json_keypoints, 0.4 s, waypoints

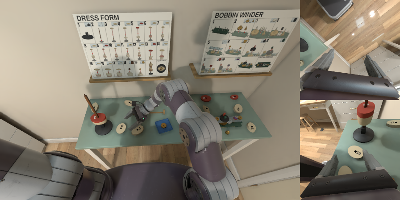R 415 112 81, -29 75 -60, 93 36 -1, 76. L 111 482 251, 0 3 -100, -66 75 2, 94. Base. Camera 18 -2 784, 63 -3 -77, -4 -100 0
{"right": {"points": [449.8, 22.2, 152.6, 369.8, 94.7, 81.3, 459.8, 129.3, 80.8]}, "left": {"points": [111.0, 477.8, 371.1, 73.6, 524.6, 252.5, 149.3, 439.4, 249.8]}, "base": [0.0, 0.0, 0.000]}

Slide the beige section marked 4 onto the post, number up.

{"right": {"points": [452.1, -28.7, 116.5, 362.4, 31.0, 44.9, 446.5, 78.1, 43.8]}, "left": {"points": [111.3, 477.7, 371.0, 73.8, 524.5, 252.5, 149.6, 439.4, 249.7]}}
